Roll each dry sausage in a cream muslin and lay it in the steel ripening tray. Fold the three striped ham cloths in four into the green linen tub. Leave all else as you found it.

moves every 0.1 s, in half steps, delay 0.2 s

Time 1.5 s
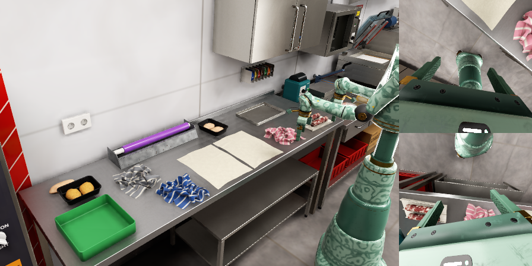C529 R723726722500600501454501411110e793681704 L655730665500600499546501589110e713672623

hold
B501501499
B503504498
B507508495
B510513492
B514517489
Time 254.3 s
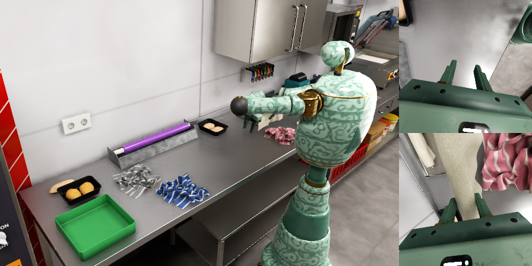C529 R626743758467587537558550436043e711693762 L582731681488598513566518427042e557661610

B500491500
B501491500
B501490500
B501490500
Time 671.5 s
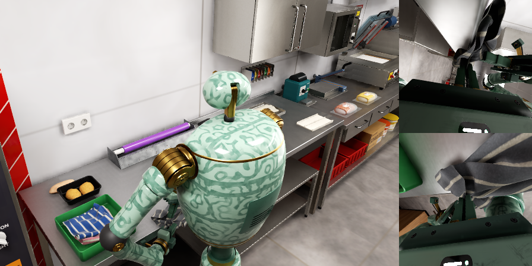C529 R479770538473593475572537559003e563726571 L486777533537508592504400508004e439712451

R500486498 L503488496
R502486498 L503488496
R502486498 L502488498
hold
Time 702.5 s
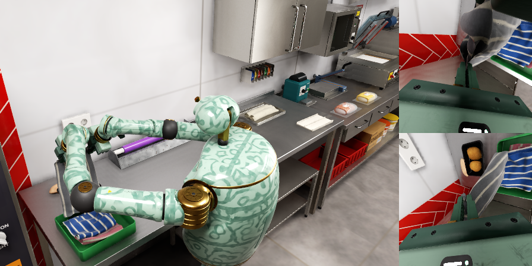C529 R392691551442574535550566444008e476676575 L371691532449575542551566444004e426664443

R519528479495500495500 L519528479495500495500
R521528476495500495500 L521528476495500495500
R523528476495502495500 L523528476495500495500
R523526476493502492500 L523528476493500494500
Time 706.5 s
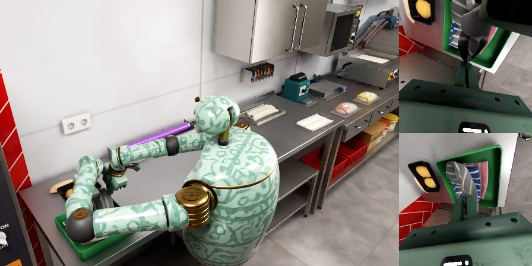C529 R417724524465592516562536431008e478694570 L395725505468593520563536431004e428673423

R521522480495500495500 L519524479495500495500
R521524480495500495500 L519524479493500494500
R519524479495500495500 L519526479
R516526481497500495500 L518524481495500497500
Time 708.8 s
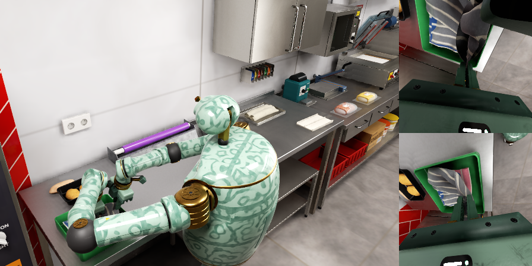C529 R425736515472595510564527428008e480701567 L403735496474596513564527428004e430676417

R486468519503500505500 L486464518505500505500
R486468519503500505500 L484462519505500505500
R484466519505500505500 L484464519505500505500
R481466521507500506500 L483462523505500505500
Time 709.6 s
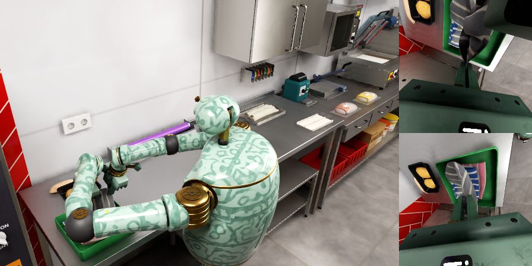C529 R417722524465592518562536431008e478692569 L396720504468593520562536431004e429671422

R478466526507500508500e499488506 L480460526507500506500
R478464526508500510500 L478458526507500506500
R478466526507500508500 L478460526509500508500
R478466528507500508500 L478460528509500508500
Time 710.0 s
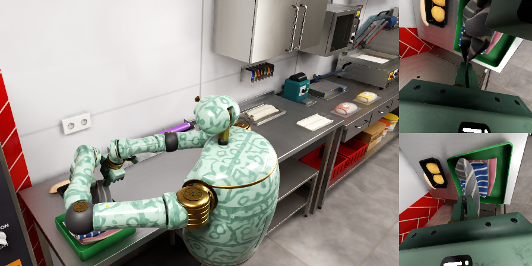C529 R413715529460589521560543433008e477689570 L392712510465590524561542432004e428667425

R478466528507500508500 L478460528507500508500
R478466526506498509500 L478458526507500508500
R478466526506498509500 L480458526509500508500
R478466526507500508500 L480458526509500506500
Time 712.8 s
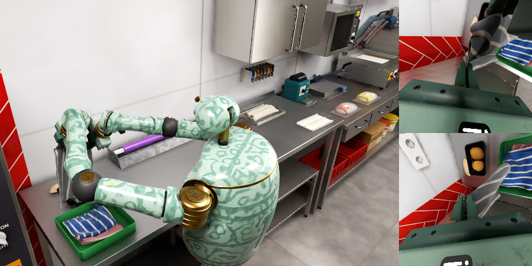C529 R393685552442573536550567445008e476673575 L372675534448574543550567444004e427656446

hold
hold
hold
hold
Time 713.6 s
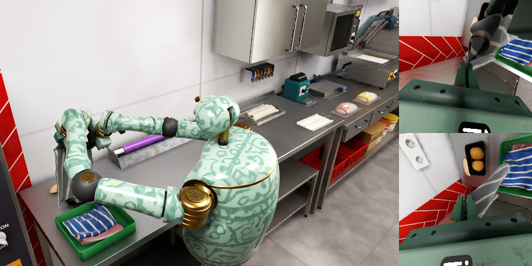C529 R393685552442573536550567444008e476673575 L372675534448574542550567444004e427656446

hold
hold
hold
hold
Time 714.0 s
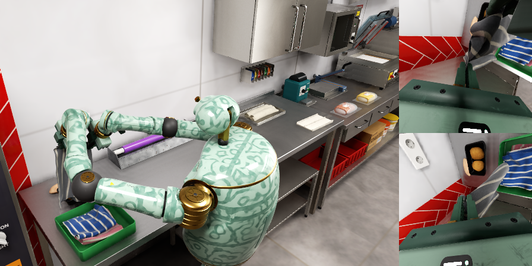C529 R393685552442573536550567444008e476673575 L372675534448574542550567444004e427656446

hold
hold
hold
hold
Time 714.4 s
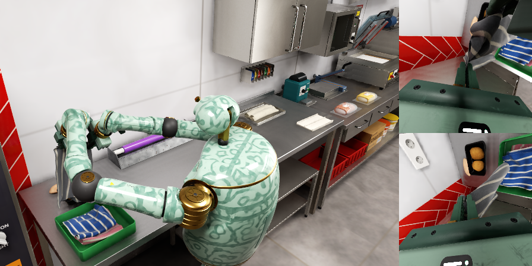C529 R393685552442573536550567444008e476673575 L372675534448574542550567444004e427656446

R503506496 L502508498
R505514495 L505518495
R506518493498500500500 L506524493
R506518493498500498500 L506522491498498500500
R508518491498500498500 L506524491496498497500
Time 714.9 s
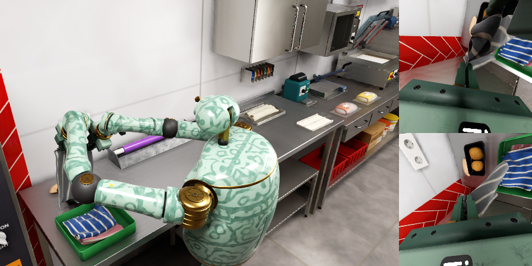C529 R393687551442573536550567444008e476674575 L373678533448574543550567444004e427657445

R510516490498500498500 L508524489
R511516488496500497500 L511526488498500498500
R511516486496500497500 L511526486496500497500
R514516482496500497500 L512526482495500495500
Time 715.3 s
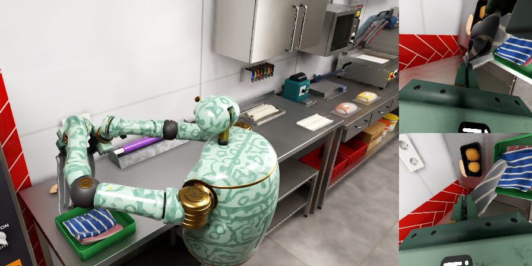C529 R395691550443575535551565443008e476677575 L374683531449575541551565444004e427659443

R516514483497500495500 L512526482
R516516483495500495500 L514528482496500497500
R516518483495500495500 L514530481495500495500
R518520483495500495500 L516530481493500494500
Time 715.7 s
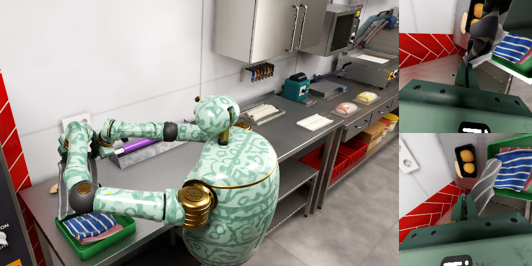C529 R397694546445577533552562442008e476679574 L376689528451578539553562442004e426661440

R518522483495500495500 L518530481495500495500
R518524481495502493500 L518530481495500495500
R519524479495502493500 L517528479495500495500
R519524479495502493500 L517530477493500494500
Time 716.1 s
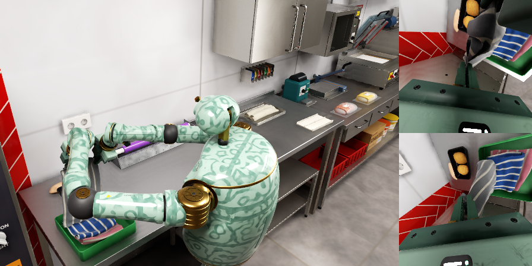C529 R401699543448580530554558439008e476681574 L380695524453581536555558440004e426663436

R521524480495500495500 L519532477493500494500
R521526480495500495500 L521532480493500494500
R521526480493500492500 L521530480493500494500
R521526478493500492500 L519530477493500492500
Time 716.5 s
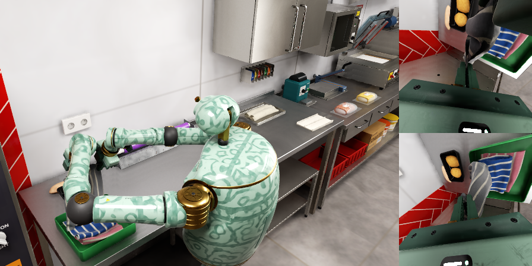C529 R404704539452583528556554437008e476684573 L383701520456584533557554438004e427665433

R521526478493500492500 L519530477493500492500
R521528476493500492500 L521532478491500492500
R521528476493502492500 L521532478491500494500
R521528478493502492500 L521530478493502494500
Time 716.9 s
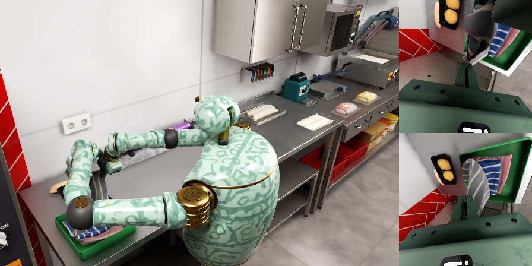C529 R408710534456587524559548435008e477686572 L387708515461587528559548435004e427667430

R521526480493500492500 L521530476493500492500
R521528478493500492500 L519530475493500492500
R519528477493500492500 L519530477493500494500
R519526477495500495500 L521528480493500494500
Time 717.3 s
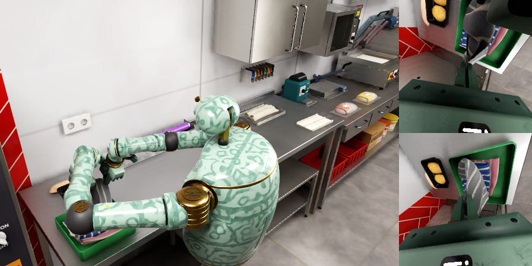C529 R413716529461590520561541432008e477689571 L391715510465591523561541433004e427669427

R519526477495500495500 L521528478493500494500
R521526478495500495500e504522491 L519528477495500495500
R521526480493500492500 L519528479495500495500
R519526479495500493500 L519528479493500494500e502502490
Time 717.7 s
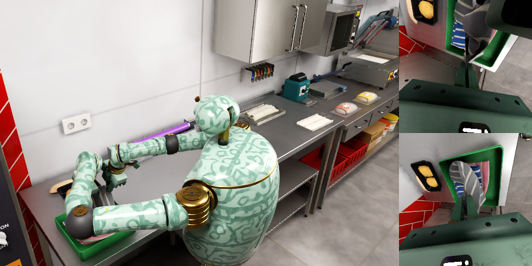C529 R416722525465592517562536431008e478692570 L395721506468593519563536431004e428671424

R518524481495502495500 L518526481493500494500e502500490
R518524481495500495500 L518524481495500495500
R516524483495500495500 L518524481497500495500
R516522483 L516524483496500497500
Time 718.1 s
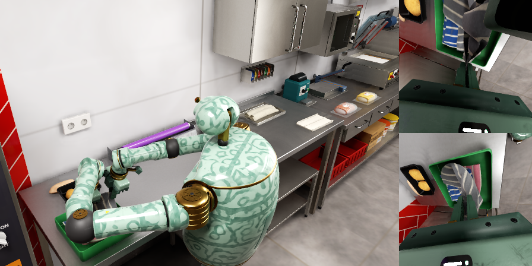C529 R420727521469594513563531429008e478696568 L398727502472595515564531429004e429672422

R515522485498500498500 L516526483496500497500
R515522485496500497500 L513524484496500497500
R513522486 L513522486496500497500
R513520486496500497500 L513520488
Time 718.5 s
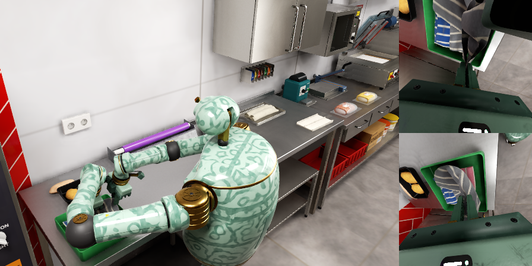C529 R423732517472595511564528429008e479699567 L402732498474596513564527429004e429674420

R513518488 L513520488498500498500
R511518488 L511518488498500498500
R510516490498500500500 L510516490
L508510493498500500500
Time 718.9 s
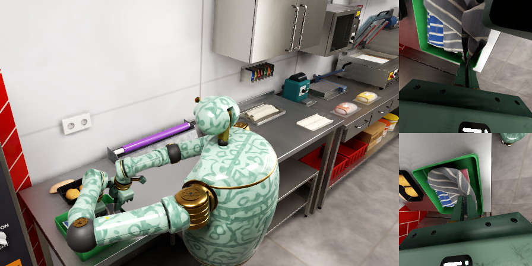C529 R426737515473596509565525428008e480702567 L404737495475596512565525428004e430676418

hold
hold
R500500500
hold
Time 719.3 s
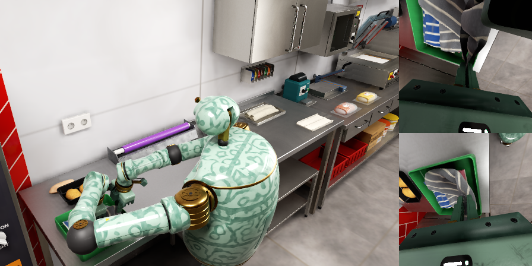C529 R427738514473596508565524428008e481703566 L405739494476596511565524428004e430677417

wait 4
R497490505502500500500 L497490505502500500500
R492478511504500503500 L492478511504500503500
R489472514505500505500 L487470516505500505500
R487470516505500505500 L486466518505500505500
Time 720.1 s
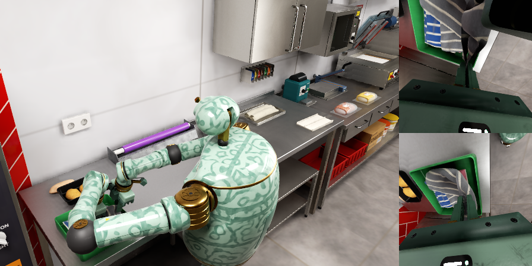C529 R426737514473596509565525428008e481703566 L404737495475596512565525428004e430677417

R486468518505500505500 L486464518505500505500
R484462519507500506500 L486462518505500505500
R484462519507500506500e494478501 L486462519505500505500
R483460521507500506500e495478503 L483456521507500506500
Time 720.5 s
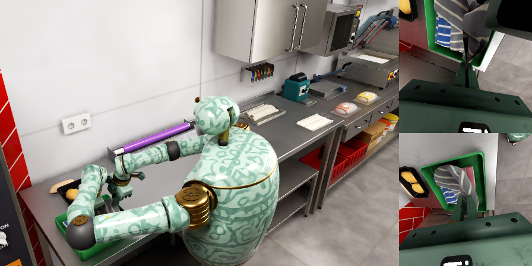C529 R423731518470594513564530429008e479699568 L401731498472595515564530429004e430674418

R483460521507500506500e495478505 L483454521509500506500
R481456523509500508500 L483454521509500508500
R481454523508498510500 L481454523509500508500
R480454526508498510500 L481452525510498510500
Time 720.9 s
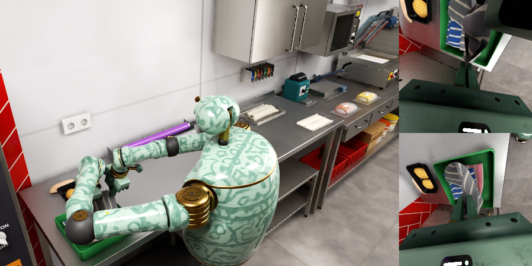C529 R420724521467593517563535431008e478694568 L398723502469593519563535431004e429671420

R482456527508498510500 L483454525510498510500
R482454527510498510500 L484452525510498510500
R484454525510498510500 L484454525509498508500
R484454525510498510500 L485454523509498508500
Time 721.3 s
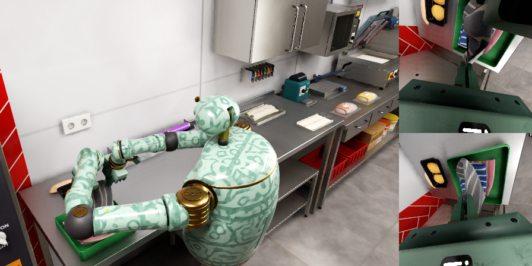C529 R415713527459589522561544434008e477688570 L394712508462589526561545434004e429669422

R484454525508496510500 L487454522510498510500
R487456524508496510500 L489454522510498510500
R490458520508498510500e500484508 L494458521510496510500
R492458521510498510500e501488506 L494458519510496510500
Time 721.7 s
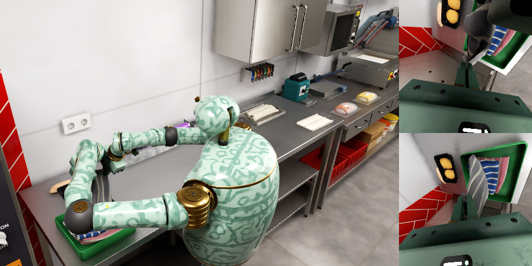C529 R412705532454584527559552438008e476683573 L391704512457585530559552438004e428666424

R494460521510496510500 L497460516510496510500
R496462520510496510500 L497462516510498510500
R496466518509498508500 L499466514509498508500
R497470514509498508500 L499470512507498508500
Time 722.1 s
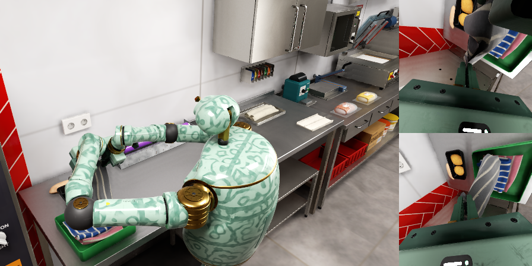C529 R410697536447579531556560443008e476680575 L389695516450580535556560443004e428664426

R498480508 L500480508505498505500
hold
hold
hold
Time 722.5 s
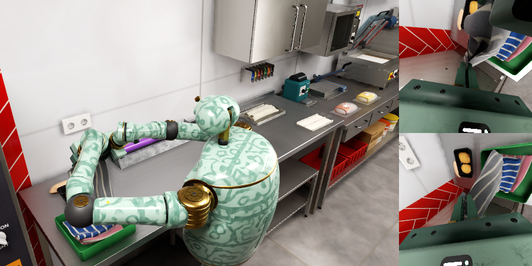C529 R409691539443574534554566447008e477678576 L389689519446575538554566447004e428662427

hold
hold
hold
R502498500 L502498500
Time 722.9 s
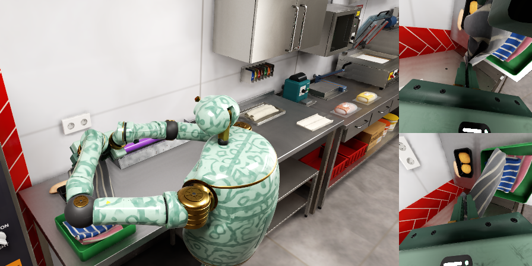C529 R409691539443575534554566447008e477677576 L389689519446575538554566447004e428662427

R502488500e502468509 L502488500e500494502
R502472500e505430515 L502472500e501486504
R502456500e507406514 L502454498e503480507
R504446499e508402510 L502444498e502470509
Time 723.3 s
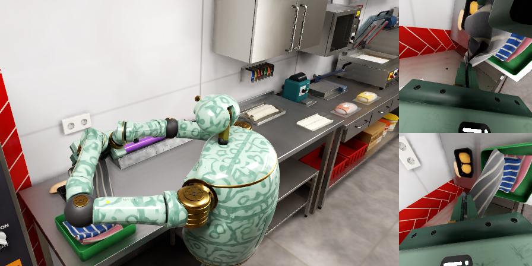C529 R409689539443574534554566447008e477675577 L389688519446575538554566447004e428662427

R502442498e509408508 L502444498e503466507
R502448498e507418504 L502448500e501466506
R500460500e505436503 L502462500e501472504
R500460502e506436501 L500460500e501470504
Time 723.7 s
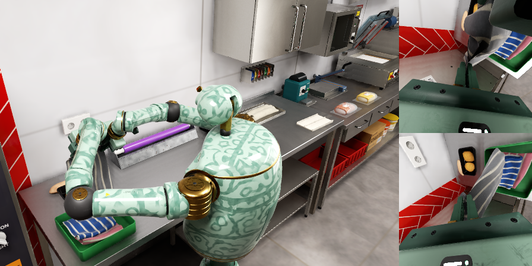C529 R409680539443574534554566447008e478656579 L389678518446575538554566448004e428656428

R500460500e508434502 L500460500e503472505
R502472500e506442501 L500472500e501480504
Re504460503 Le499492504
L500496500
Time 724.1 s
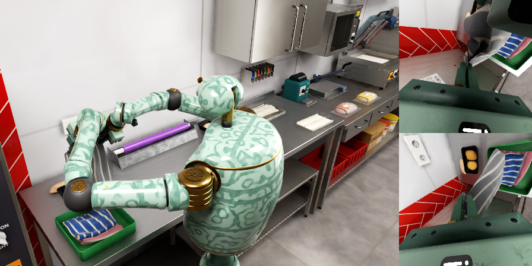C529 R409670539443575534554566447008e480642580 L389669519446575538554566447004e428650429

R500500500 L502500500
hold
hold
hold
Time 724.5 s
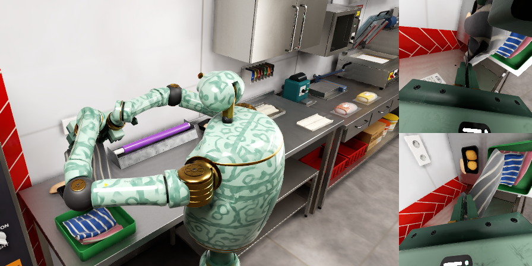C529 R409670539443575534554565447008e480637580 L389669519446575538554566448004e429649429

hold
hold
hold
hold
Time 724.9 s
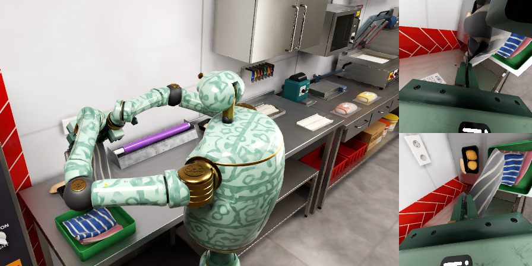C529 R409670539443575534554566447008e480637580 L389668519446575538554566448004e429649429

hold
hold
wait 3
B500500497
B501498487
